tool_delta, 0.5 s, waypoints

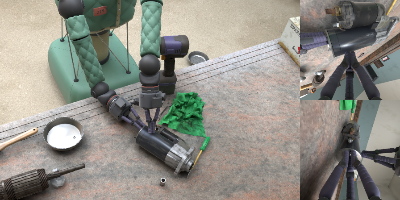R 94 1157 888, 74 9 -67, 52 -71 48, 8. L 124 1101 837, 11 80 -59, 99 -16 -4, 2. Camera 1648, 8 74 67, 99 -11 0

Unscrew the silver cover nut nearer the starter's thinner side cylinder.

R500500500501500500515 L507498505500501500498
